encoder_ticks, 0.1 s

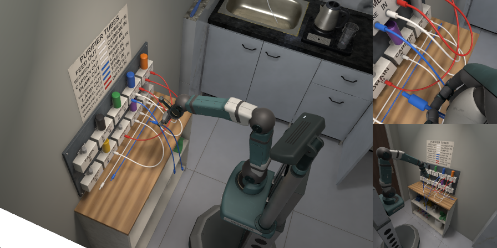R joints 8 2 114 42 94, 550 -37 1117, 43 55 -72, 7 -81 -58, 0, tips 18 38 107, 19 52 108, 6 45 63. Torso joints 625. Base. Camera 115 889 2517, 18 -57 -80, -92 -38 6
2140,2068,3343,2522,3119,0,18,38,107,19,52,108,6,45,63,625,0,0,2048

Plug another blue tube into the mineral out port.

2152,2176,3244,2513,3115,0,20,55,95,23,36,96,6,45,63,625,0,0,2048
